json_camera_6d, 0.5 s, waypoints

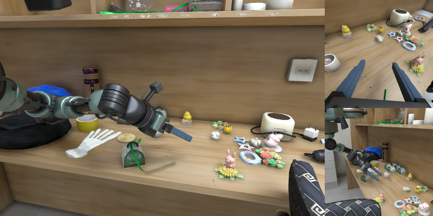R 51 77 571, 65 39 66, 61 25 -75, 69. Camera 330, 1 -95 -31
{"arm": {"position": [0.051, 0.077, 0.571], "rotation": [0.457, -0.887, 0.072, 0.609, 0.253, -0.752], "gripper": 0.069}}

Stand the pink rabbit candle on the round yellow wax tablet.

{"arm": {"position": [0.145, 0.131, 0.465], "rotation": [0.551, -0.808, 0.208, 0.638, 0.248, -0.729], "gripper": 0.069}}
